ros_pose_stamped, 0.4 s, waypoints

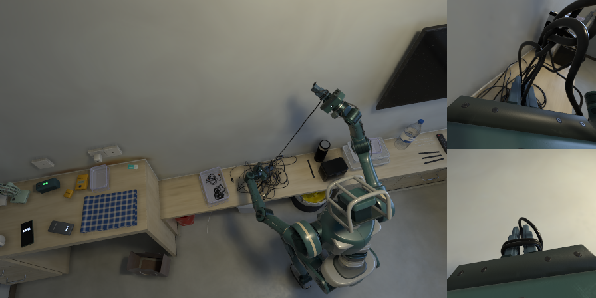R 544 -51 947, 82 48 32, -20 -29 94, 9. L 616 72 127, 20 -90 -40, -98 -22 0, 5. Base. Camera -151 631 1998, 48 -15 -86, -40 -91 -7
right_pose: {position: {x: 0.5435, y: -0.0508, z: 0.9467}, orientation: {x: 0.326, y: 0.482, z: 0.734, w: 0.351}}
right_gripper: {position: 0.0087}
left_pose: {position: {x: 0.6163, y: 0.0717, z: 0.1267}, orientation: {x: 0.652, y: -0.523, z: 0.427, w: 0.345}}
left_gripper: {position: 0.0054}
base: {forward: 0.0000, left: 0.0000, turn_left: 0.000}

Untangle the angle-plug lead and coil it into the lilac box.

right_pose: {position: {x: 0.5394, y: -0.0609, z: 0.9499}, orientation: {x: 0.326, y: 0.482, z: 0.734, w: 0.351}}
right_gripper: {position: 0.0000}
left_pose: {position: {x: 0.6142, y: 0.0732, z: 0.1199}, orientation: {x: 0.659, y: -0.518, z: 0.428, w: 0.338}}
left_gripper: {position: 0.0000}
base: {forward: 0.0000, left: 0.0001, turn_left: 0.000}
